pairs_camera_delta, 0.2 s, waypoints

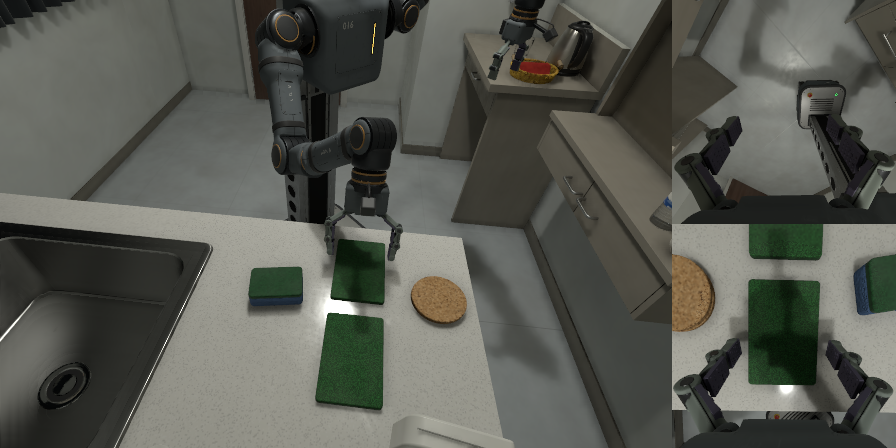R 48 62 690, -7 93 35, -99 -10 5, 106. L 491 -439 1033, -3 71 70, -78 42 -47, 106. Camera 553, 3 -72 -70

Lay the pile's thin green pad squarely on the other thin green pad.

R: position x=+0 y=+13 z=+13 rotation rx=+0.2 ry=-0.3 rz=+0.1 | L: position x=-1 y=+0 z=+0 rotation rx=-0.1 ry=+0.0 rz=+0.0
